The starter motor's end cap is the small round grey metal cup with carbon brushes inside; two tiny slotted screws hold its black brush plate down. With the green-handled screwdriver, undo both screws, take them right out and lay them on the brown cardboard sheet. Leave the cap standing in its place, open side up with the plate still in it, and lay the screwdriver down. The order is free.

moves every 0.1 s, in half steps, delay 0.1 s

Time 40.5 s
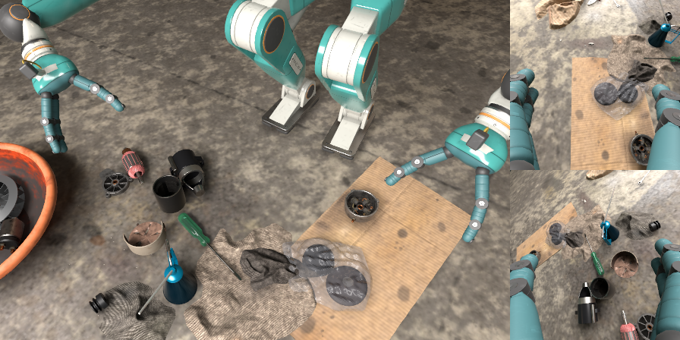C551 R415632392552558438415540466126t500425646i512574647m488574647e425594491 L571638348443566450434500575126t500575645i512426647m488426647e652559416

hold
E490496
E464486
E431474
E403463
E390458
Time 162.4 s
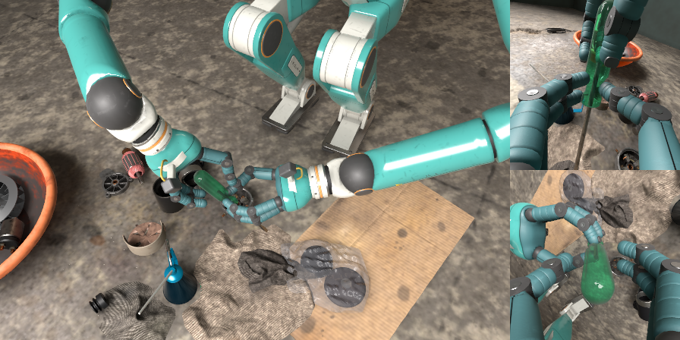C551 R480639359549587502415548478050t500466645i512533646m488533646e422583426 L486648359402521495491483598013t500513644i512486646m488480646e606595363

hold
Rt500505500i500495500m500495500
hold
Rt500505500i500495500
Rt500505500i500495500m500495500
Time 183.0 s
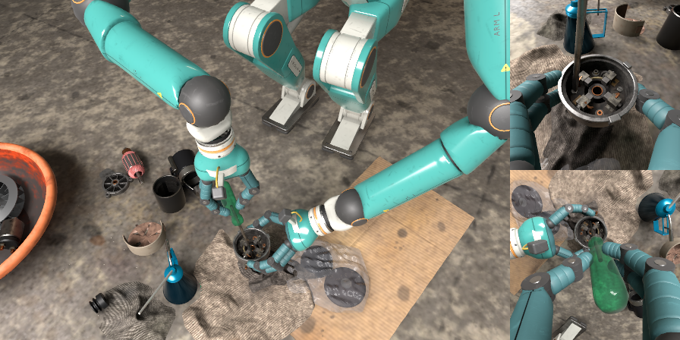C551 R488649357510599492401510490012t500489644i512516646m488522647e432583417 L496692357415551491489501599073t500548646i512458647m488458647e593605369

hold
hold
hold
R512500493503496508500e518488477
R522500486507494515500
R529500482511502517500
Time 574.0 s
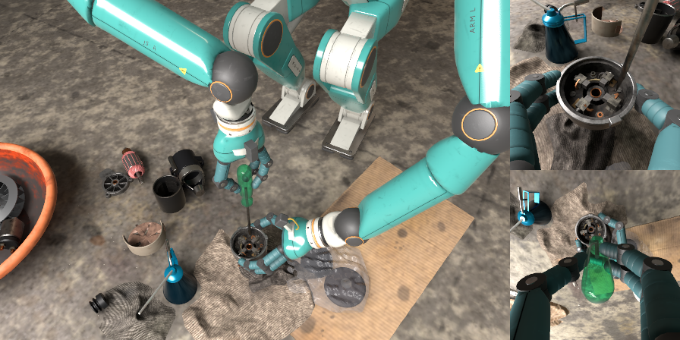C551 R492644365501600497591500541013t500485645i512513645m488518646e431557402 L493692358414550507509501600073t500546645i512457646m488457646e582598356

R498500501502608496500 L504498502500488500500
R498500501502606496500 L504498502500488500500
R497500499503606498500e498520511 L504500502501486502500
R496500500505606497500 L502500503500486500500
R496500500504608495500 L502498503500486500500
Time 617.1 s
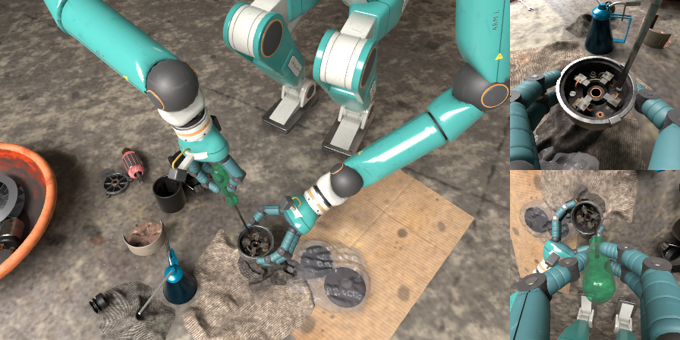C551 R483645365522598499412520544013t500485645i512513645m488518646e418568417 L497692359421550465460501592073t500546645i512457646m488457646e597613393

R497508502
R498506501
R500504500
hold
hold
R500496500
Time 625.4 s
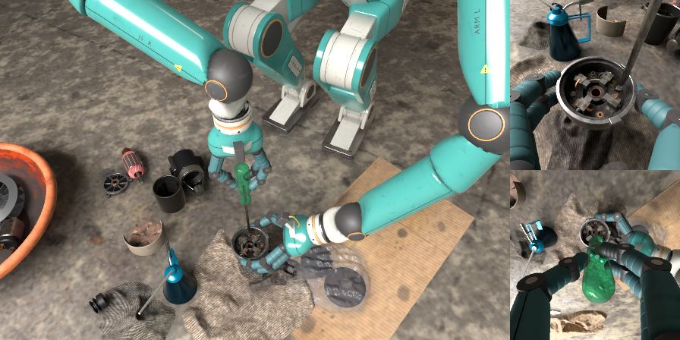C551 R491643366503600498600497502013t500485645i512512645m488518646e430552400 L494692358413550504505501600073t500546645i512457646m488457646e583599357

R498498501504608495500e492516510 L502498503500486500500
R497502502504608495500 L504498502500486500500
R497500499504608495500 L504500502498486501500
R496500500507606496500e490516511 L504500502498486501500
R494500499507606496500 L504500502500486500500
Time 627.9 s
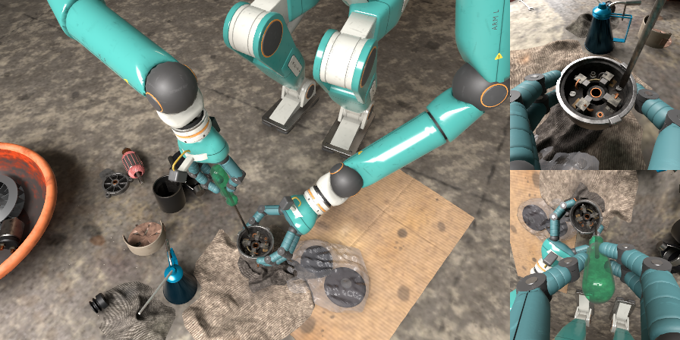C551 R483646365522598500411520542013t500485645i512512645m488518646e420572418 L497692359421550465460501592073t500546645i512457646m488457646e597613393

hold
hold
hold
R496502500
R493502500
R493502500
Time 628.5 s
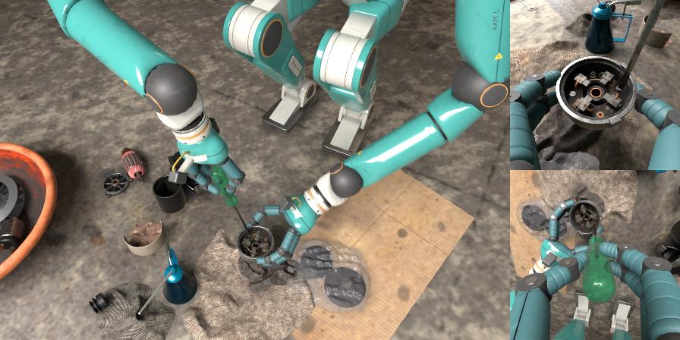C551 R482646365522598500411520542013t500485645i512512645m488518646e419572419 L497692359421550465460501592073t500546645i512457646m488457646e597613393

R496500500
L500498500
R498500501
hold
R500500500
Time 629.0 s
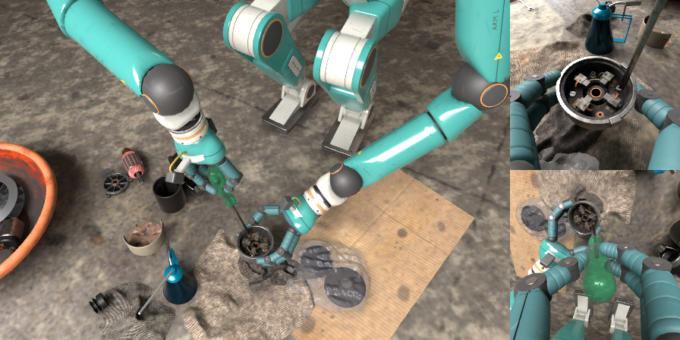C551 R482646365522597500411520541013t500485645i512512645m488518646e419572419 L497692359421550465460501592073t500546645i512457646m488457646e597613394

hold
R504500500499494503500
R509498499500492507500
R525498498502504515500
R538498497504514521500
R549498495503506527500
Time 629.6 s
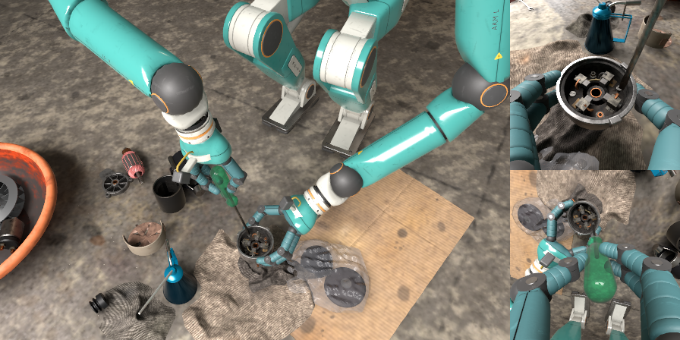C551 R487646365513599501411511543013t500485645i512512645m488518646e424572414 L497692359421550465460501592073t500546645i512457646m488457646e597613394

R549500495502494525500
R532502499501480516500
R510502501500468504500
R500502500500462500500
R500502500500460500500
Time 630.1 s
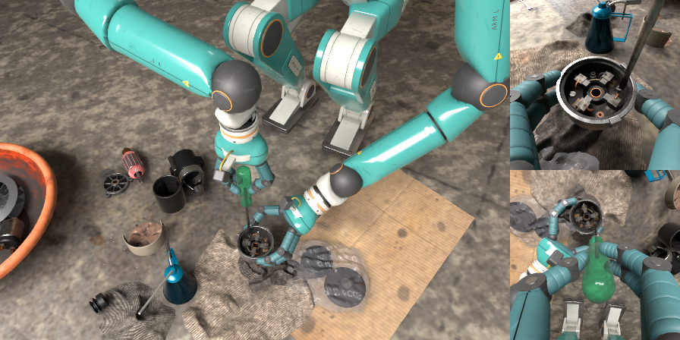C551 R493645364501600502404500528013t500485645i512512645m488518646e433571407 L497692359421550465460502592073t500546645i512457646m488457646e597613394

R501504502500460500500
R499504503502464499500
R499502503502476499500
hold
hold
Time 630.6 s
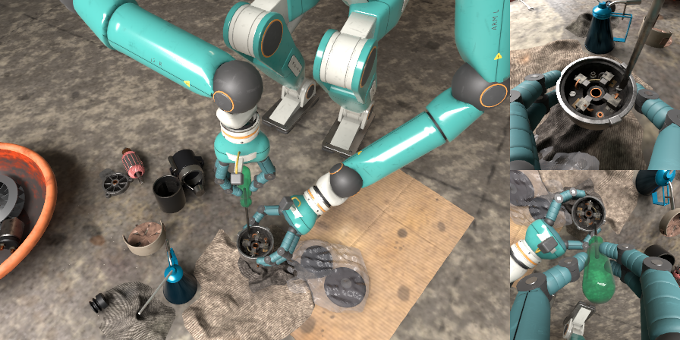C551 R493645365500600502400500499013t500485645i512512645m488518646e434570406 L497692359421550465460502592073t500546645i512457646m488457646e597613394

R500502496499494498500
R500500493500488500500
R502502496500484500500
R500504500500484500500
R498504501500490500500
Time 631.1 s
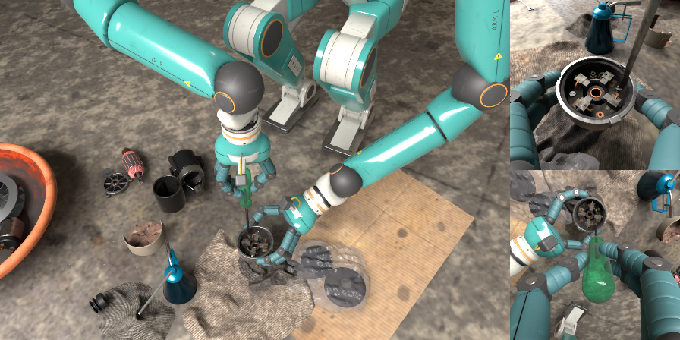C551 R494645364499600502400500490013t500485645i512512645m488518646e434569405 L497692359421550465460501592073t500546645i512457646m488457646e597613394

hold
hold
R501504502501456497500 L497496499501506502500
R502502503502412499500e498480489 L496498498501512502500
R502502503502398499500 L497498495500516500500
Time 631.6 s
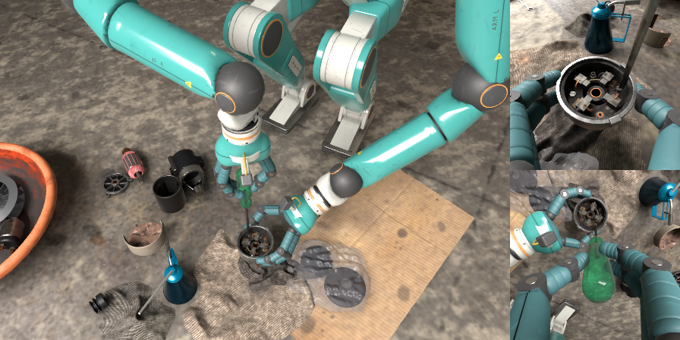C551 R494645364499600502406500466013t500485645i512512645m488518646e434567404 L497692359420550467463501593073t500546645i512457646m488457646e597612389

R501502502502396499500e501474487 L499496498500516500500
R499502503502396499500 L501496497500514500500
R500502504500396500500 L498498497500514500500
R500504504501396497500e497478492 L495498496503516501500
R498502504502396499500 L498498497503516501500
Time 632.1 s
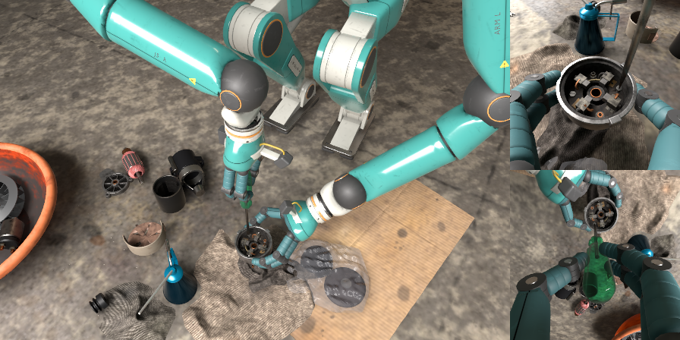C551 R494645365498600501484500401013t500485645i512512645m488518646e435561401 L496692359416550480478501597073t500546645i512457646m488457646e594608375

R497502502502396499500 L498496497500514500500
R499502503502394499500e498480494 L498498497500514500500
R498502501500396500500 L498498497500514500500
R498502501500396500500 L498498497500514500500
R497502502502396499500e497478495 L498498497502516499500
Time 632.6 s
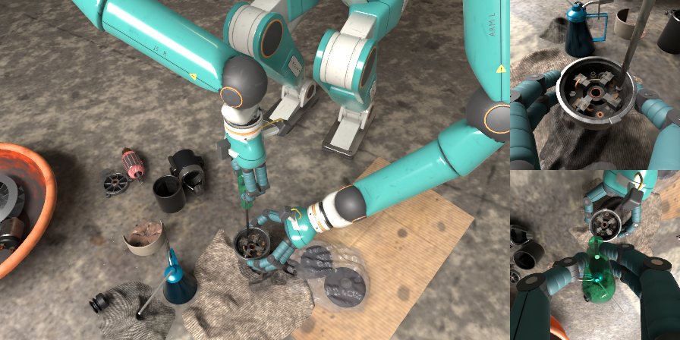C551 R493645365498600498573501432013t500485645i512512645m488518646e435556399 L495692358414550491491502600073t500546645i512457646m488457646e590603365

R497502502502396499500 L498498497502516499500
R497502499500398500500 L498496497500514500500
R497502499502398499500e502486496 L498498497501514502500
R497502499503396501500 L496498498501514502500
R496502498500396500500e503482493 L496496498502514499500
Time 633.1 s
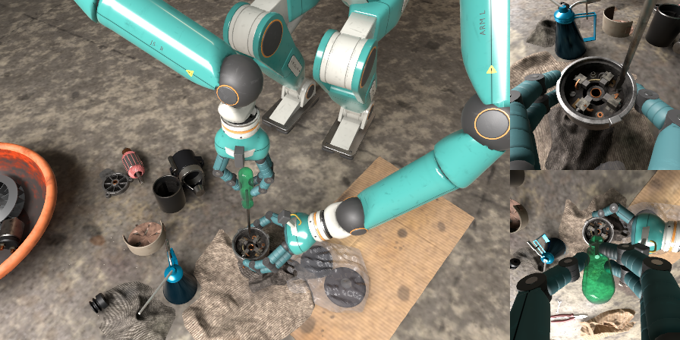C551 R493645365500600498597501523013t500485645i512512645m488518646e435550398 L494692358413549503504502600073t500546645i512457646m488457646e582599357

R497502499500398500500 L497498499502514499500
R498500497500396500500 L496498498500516500500
R499502498503396501500e507490496 L496498498500516500500
R500502496501396502500 L496498498500514500500
R501502497500398500500e507486493 L496498498500514500500
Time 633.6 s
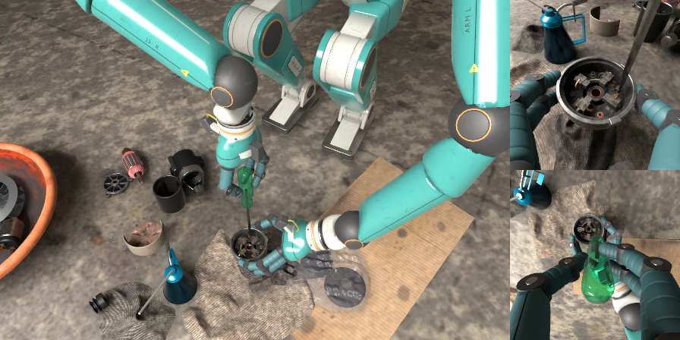C551 R492645364501600499545500590013t500485645i512512645m488518646e436547396 L493692357414550514517502599073t500546645i512457646m488457646e575596353

R502502499500398500500 L497498499502514499500
R501500497500396500500t500528485m500473488 L496496498502514499500
R501500497500402500500 L496496498500514500500
R502502499500440500500e508498497 L497498499500510500500
R500502500500478500500
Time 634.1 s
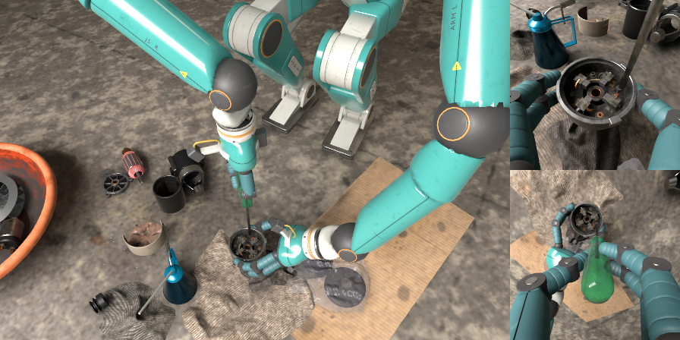C551 R493645364502600501457500590013t500485645i512512645m488518646e437545395 L492692357417550525529502596073t500546645i512457646m488457646e569594351

R500496500
R500492500
R502488499
R500490500500510500500 L503500501500498500500
R498494501500546500500 L503500501500494500500
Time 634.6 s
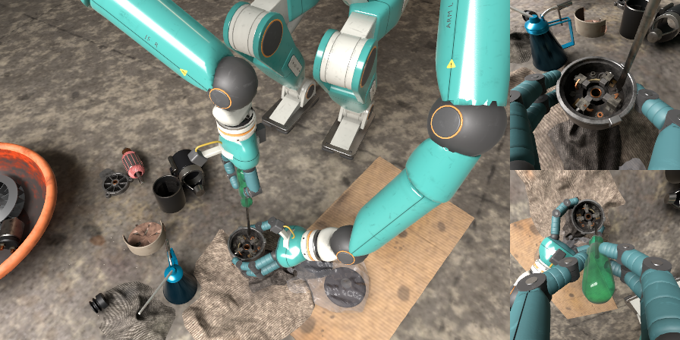C551 R493643364502600501455500589013t500485645i512512645m488518646e437544395 L492692357417550525530501595073t500546645i512457646m488457646e569594351

R497498502500584500500e494498502 L506500501500490500500
R498500504499604498500 L506500501500486500500
R499500503499608498500 L504500502500486500500
R498500504500606500500 L504500502500486500500
R498500504502606499500e493506504 L502500503500486500500
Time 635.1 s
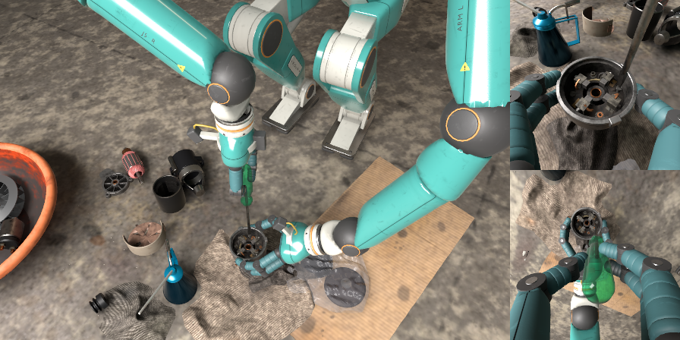C551 R492643365502600499543500590013t500485645i512512645m488518646e435546397 L493692358415550515518501598073t500546645i512457646m488457646e576596352

R497500502501608497500 L504500502500486500500
R498500501501608497500 L504498502500486500500
R499500503501608497500 L504498502500488500500
R499500503501606497500e493512507 L504500502501488502500
R497500502502606496500 L504500502501486502500
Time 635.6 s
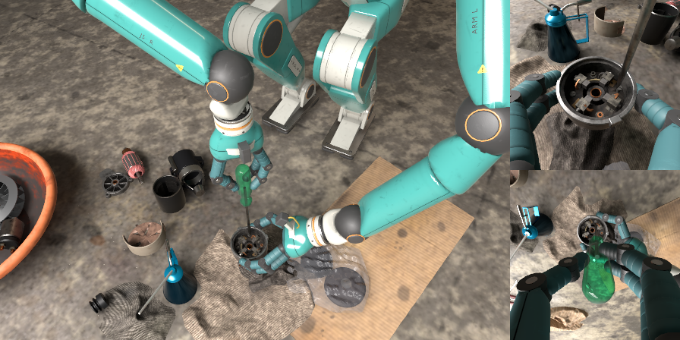C551 R492643365503600498599498512013t500485645i512512645m488518646e432549399 L494692358413550505506501600073t500546645i512457646m488457646e582598356

R497500502502608496500 L502500503500486500500
R497500502503608498500e492516510 L502498503500486500500
R498500501505606497500 L502498503500486500500
R497498499504606495500e490516511 L504500502500486500500
R493500500504608495500 L504500502500486500500
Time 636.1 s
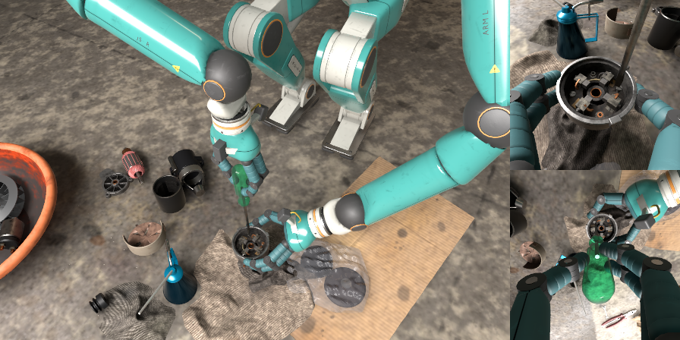C551 R491643366504600499563497422013t500485645i512512645m488518646e430554402 L494692358414550493493501600073t500546645i512457646m488457646e589602363

R494500499506608494500e487518513 L504498502500486500500
R494502499507606493500 L502498503500488500500
R492500498508606495500 L501500502498488501500
R490500499508606495500e488516515 L503500501498486501500
R490502499510606494500e488514515 L504498502500486500500
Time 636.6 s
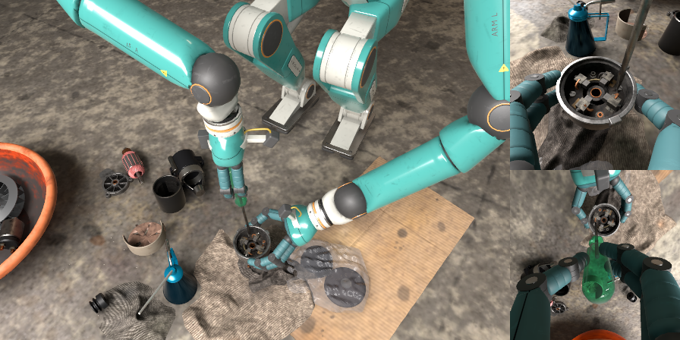C551 R489643365508600500477502403013t500485645i512512645m488518646e426559406 L495692359415550484482501598073t500546645i512457646m488457646e594607373

R492500498510606494500 L504498502500486500500
R488502500512606493500 L502500503501486502500
R487502499514606491500e482520523 L502500503500486500500
R486502500514606491500e483518522 L502498503500486500500e507514541
R488500500516606492500e484520524 L504500502500486500500
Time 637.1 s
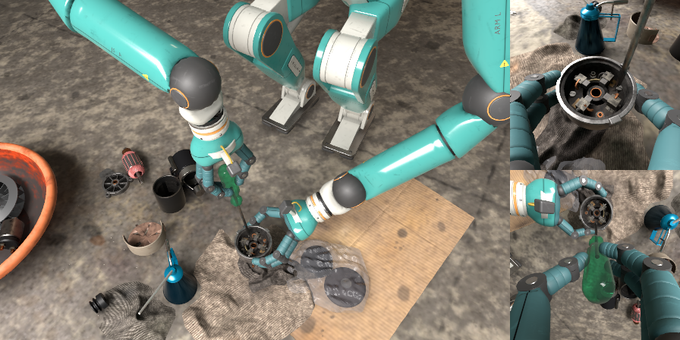C551 R486644365515599501407515468013t500485645i512512645m488518646e422565412 L496692359418550473469501595073t500546645i512457646m488457646e597611384

R486502500518606491500e484520527 L503500501498486501500
R486504500516598492500e486518526 L502500503500488500500
R489502502510560494500 L503498501500492500500e501508532
R498500501503522498500 Le501504516
hold
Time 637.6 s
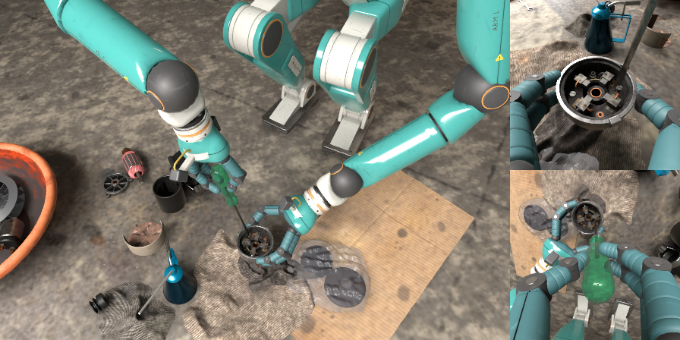C551 R483644365522597499412520543013t500485645i512512645m488518646e419569417 L497692359421550465460501592073t500546645i512457646m488457646e597613393

hold
R497500499500494500500 L500500500
R497502499500490500500
R498506501
R501506502
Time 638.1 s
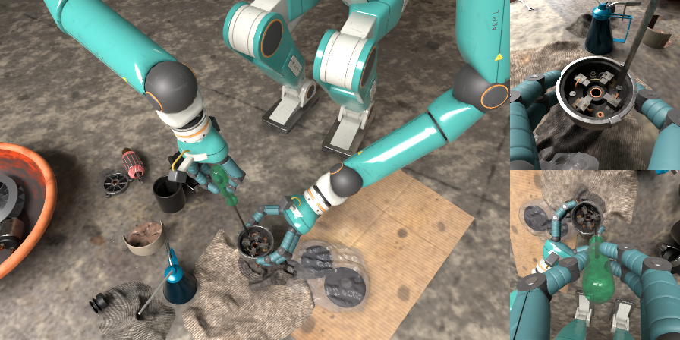C551 R483645365522598500411520540013t500485645i512512645m488518646e419569416 L497692359421550465460501592073t500546645i512457646m488457646e597613393

R500504500
hold
hold
hold
R503500501499494503500
R507500500499492506500
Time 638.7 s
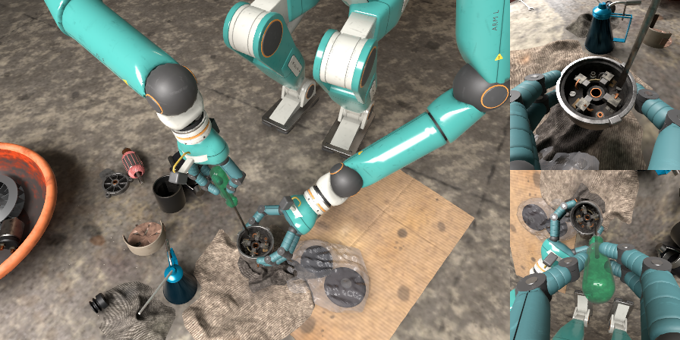C551 R483645365522598500410520540013t500485645i512512645m488518646e419569416 L497692359421550465460501592073t500546645i512457646m488457646e597613393

R523498499501502513500
R537498498504514521500
R546500497503508527500
R541502498502494525500e561510462
R525502498500478514500e539512480
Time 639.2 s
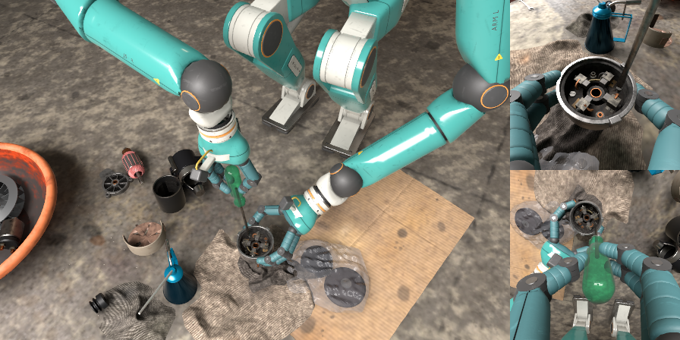C551 R492645364503600501408502540013t500485645i512512645m488518646e431569407 L497692359421550465460502592073t500546645i512457646m488457646e597613393

R509504499500468504500
R500504500501462502500
R498504501500460500500
R498502501500462500500
R499504503500464500500
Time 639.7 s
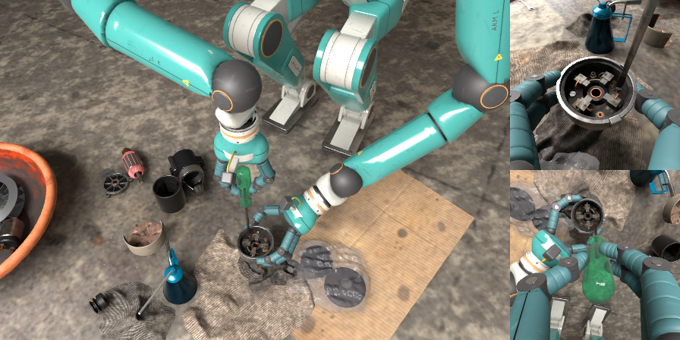C551 R493645364500600502400500508013t500485645i512512645m488518646e433568405 L497692359421550464460502592073t500546645i512457646m488457646e597613393

R501504502500476500500
hold
hold
hold
R498504501502456499500e500486493 L499496498501506502500
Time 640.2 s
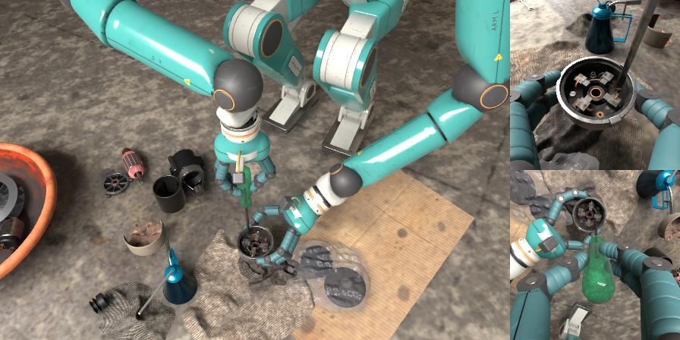C551 R493645364500600501400500498013t500485645i512512645m488518646e433568405 L497692359421550464460502592073t500546645i512457646m488457646e597613393

R499504503502412499500 L499498498501512502500
R499502503500394500500 L497496495500516500500
R500504504500394500500e502480489 L498498497500516500500
R499504503502394499500 L498498497500514500500
R499502503502392499500e502476489 L498498497502514499500
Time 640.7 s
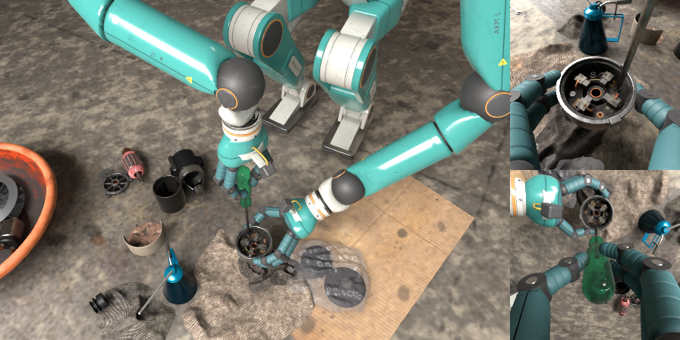C551 R494645365499600501433500426013t500485645i512512645m488518646e434562402 L496692359417550474471502596073t500546645i512457646m488457646e596609380

R499502503500392500500 L498496497503514501500
R499502503500394500500 L500496496501514502500
R498504504503394501500e502480492 L499498498500516500500
R497502502503392501500 L496498498500516500500
R498502504502394499500e500480493 L498498497502514499500
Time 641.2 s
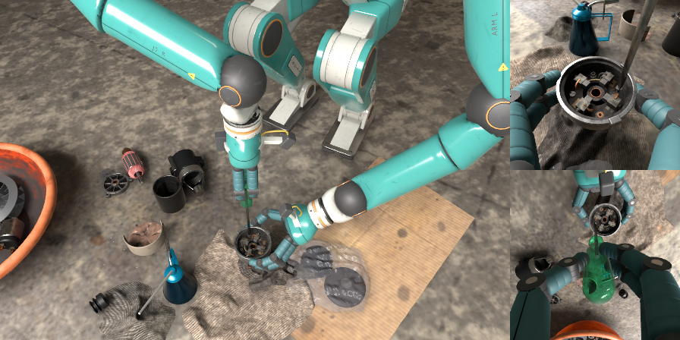C551 R493645365498600500526500403013t500485645i512512645m488518646e434556400 L495692358414550485484502599073t500546645i512457646m488457646e591604368

R497502502500394500500 L498498497502514499500
R497502502500394500500e498478494 L498498497500514500500
R496502500502394499500 L496498498500516500500
R496502500502394499500 L498498497500516500500
R497502499500394500500e501480494 L498498497500514500500
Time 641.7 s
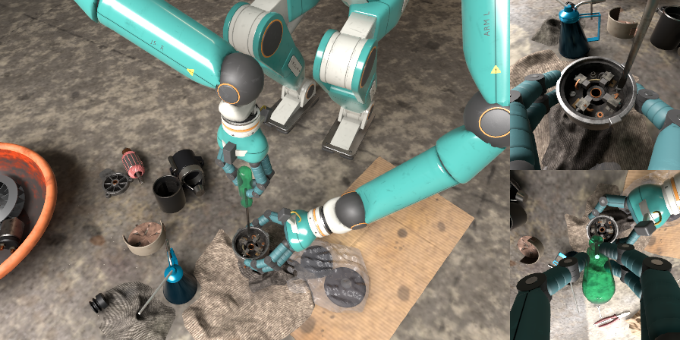C551 R493645366499600498595500470013t500485645i512512645m488518646e434551398 L494692358413550497498502600073t500546645i512457646m488457646e585600359

R497502499500394500500 L497498499503514501500
R497502499501394502500 L496498498503514501500
R496502498501394502500e504484495 L496498498500514500500
R499502498500394500500 L496498498500516500500
R500500496502394499500 L496496498500516500500
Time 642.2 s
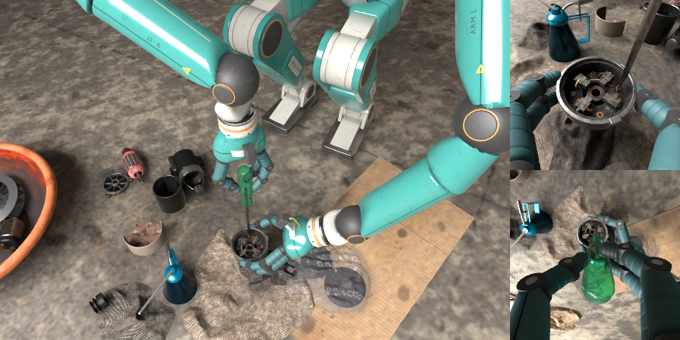C551 R492645365501600498577501564013t500485645i512512645m488518646e435547397 L493692358413549509511502599073t500546645i512457646m488457646e578597354

R498502497501394502500e508490495 L496498498502514499500
R501502497500394500500 L497498499502514499500
R501502497500394500500 L496498498500514500500
R501502497501396502500e510490494 L496498498500514500500
R503500498500402500500 L496498498500514500500
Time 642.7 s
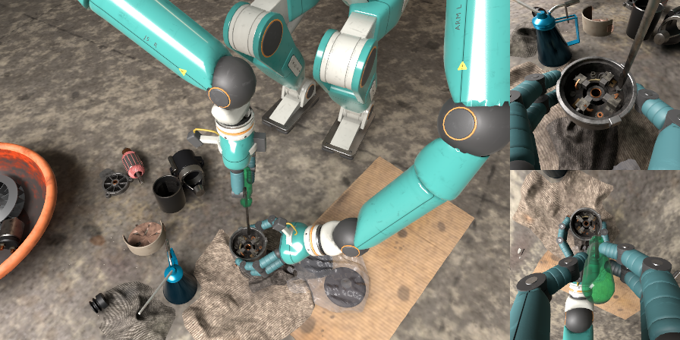C551 R492645364502600500479500598013t500485645i512512645m488518646e437544395 L492692357416550522526502596073t500546645i512457646m488457646e571595351

R502500499500438500500
R500500500500478500500 L500498500
R500496500 L503498501502500499500
R500492500 L502498499
R500488500
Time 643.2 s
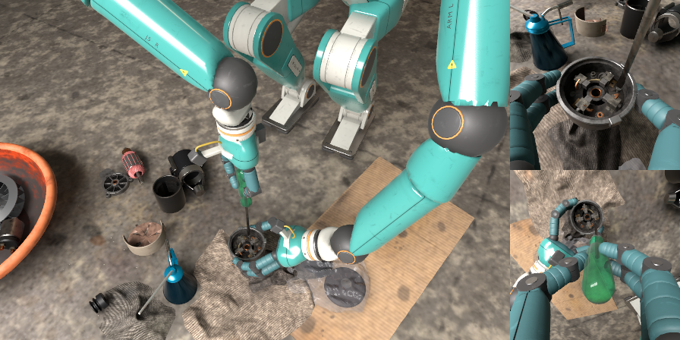C551 R492644364502600501453500588013t500485645i512512645m488518646e437543395 L492692357417550525530501595073t500546645i512457646m488457646e569594351

R500482500
R502474499
R502472499
R500482500
hold
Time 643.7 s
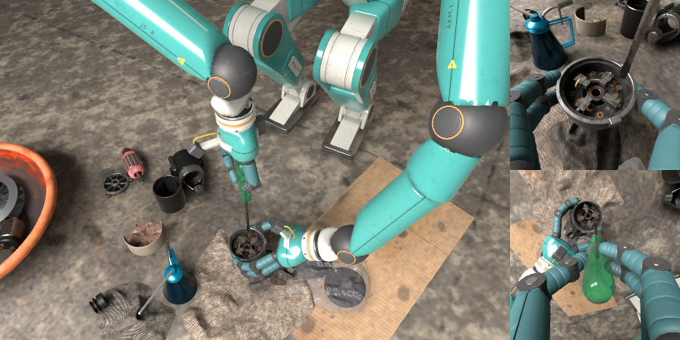C551 R492639364502600500453501588013t500485645i512512645m488518646e436540395 L492692357417550525530501595073t500546645i512457646m488457646e569594351

hold
hold
R501500497500544500500e503496498 L501500502500498500500
R501500494500590500500 L501500502500494500500
R500500493500606500500 L503500501500492500500
R500500496499606498500e497506502 L503500501500492500500
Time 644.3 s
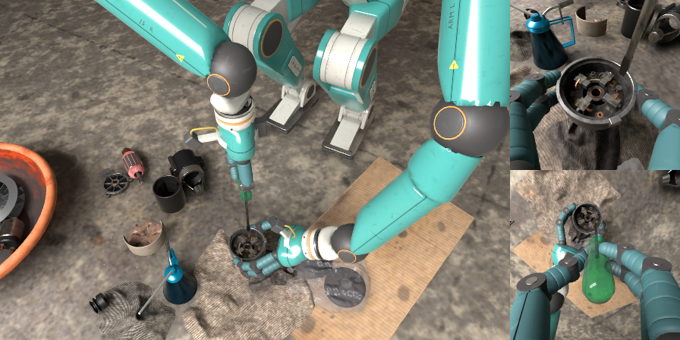C551 R492639364502600500494500600013t500485645i512512645m488518646e436541396 L492692357416550523527501596073t500546645i512457646m488457646e571594351

R500500496499606498500 L503498501501492502500
R501500494501608497500e498506501 L503498501501492502500
R501502494501608497500 L503500501500494500500
R501500494502606499500 L502500499498494501500
R498500494502606499500e499512503 L503500501500492500500
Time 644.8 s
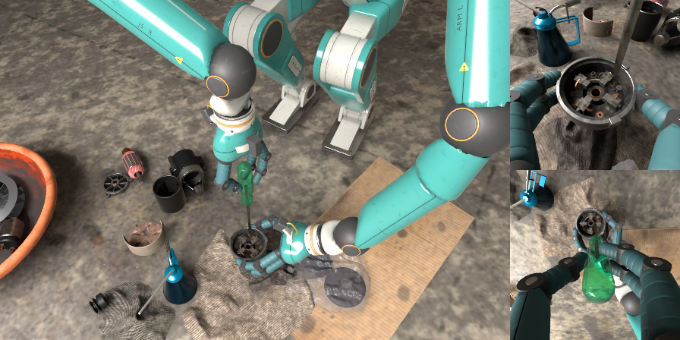C551 R493639362502600499586499550013t500485645i512512645m488518646e435543396 L493692357414549516520501598073t500546645i512457646m488457646e575595352

R500500493501608497500 L502500503500492500500
R501502494501608497500e497506502 L501498502501492502500
R498502494502606496500 L503500501501492502500
R499498491504606495500 L503500501500492500500
R499500491504606495500e498512504 L502498499500492500500
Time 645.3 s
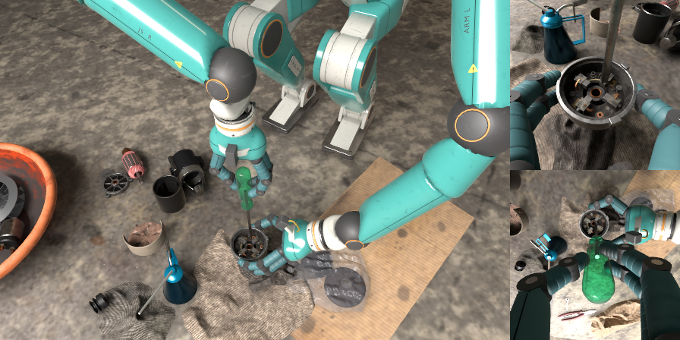C551 R493639360503600498593497463013t500485645i512512645m488518646e434546397 L493692358413549511513501599073t500546645i512457646m488457646e578597354

R499502491504606495500e499508503 L503500501500494500500
R497500492504608495500e496512505 L503498501500494500500
R496500490507608496500e494514506 L502500503501492502500
R496500490508606495500e496514505 L503500501501492502500
R496502490507606493500e493514507 L501500502498492501500
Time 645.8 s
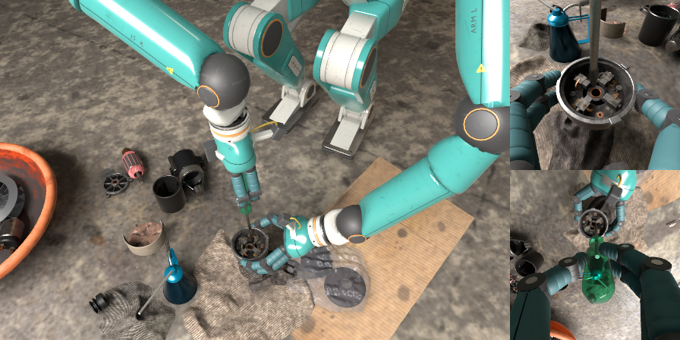C551 R492639358506600500518499402013t500485645i512512645m488518646e433549398 L494692358413548505506500600073t500546645i512457646m488457646e581598356

R494500490507606493500e489514509 L503498501498492501500
R494502490510606494500e493512507 L503498501500492500500
R494502490510606494500e493510507 L502500499500492500500
R491502489512606493500e489512509 L501500502501492502500
R489502490514606491500e488514510 L502500503501492502500
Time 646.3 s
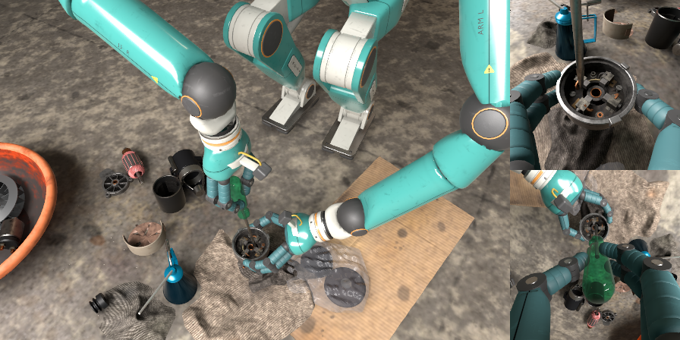C551 R491640355512599500427509432013t500485645i512512645m488518646e431553401 L494692358412548498498501600073t500546645i512457646m488457646e585600360

R489502490516604492500e487514513 L503498501500494500500
R487502491516604492500e487514513 L503500501500494500500
R487504491516604492500e487512513 L503500501500492500500
R489504493516598492500e489510509 L501500502500492500500
R493510497511562495500
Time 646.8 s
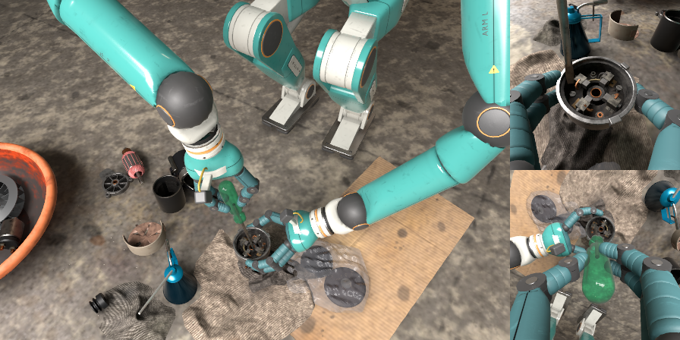C551 R488641352520598500405520525013t500485645i512512645m488518646e428556404 L495692358413548492492500600073t500546645i512457646m488457646e588602363

R497516499503522498500
R500512500
hold
hold
R500500500
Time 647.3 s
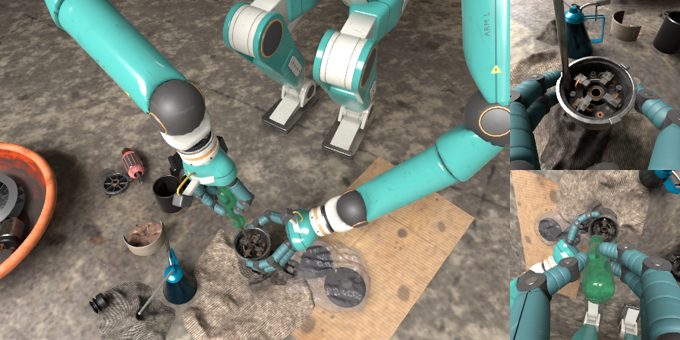C551 R487643352522598499412520543013t500485645i512512645m488518646e428558404 L495692358413548491491501600073t500546645i512457646m488457646e588602363

hold
R498506501502500499500
R498510501
R497512499
R497512499
R498508501
